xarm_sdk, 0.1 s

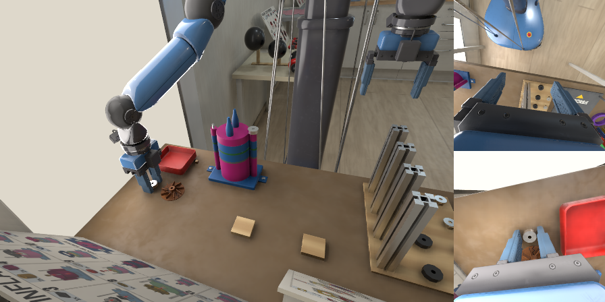R 480 -377 14, 0 0 -100, -100 1 0, 33. L 213 171 215, 0 0 -100, 0 100 0, 94. Base. Camera 830 22 462, -73 -33 -60, -36 93 -8
right.set_servo_cartesian([479.9, -376.9, 13.6, 179.9, 0.2, -90.4])
right.set_gripper_position(302)
left.set_servo_cartesian([212.6, 171.0, 215.1, 180.0, 0.0, -180.0])
left.set_gripper_position(850)
base.move(0.0, 0.0, 0.0)

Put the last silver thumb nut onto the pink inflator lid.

right.set_servo_cartesian([479.9, -376.9, 14.1, 179.9, 0.2, -90.4])
right.set_gripper_position(175)
left.set_servo_cartesian([212.5, 171.1, 215.1, 180.0, 0.0, -180.0])
base.move(0.1, 0.1, 0.0)
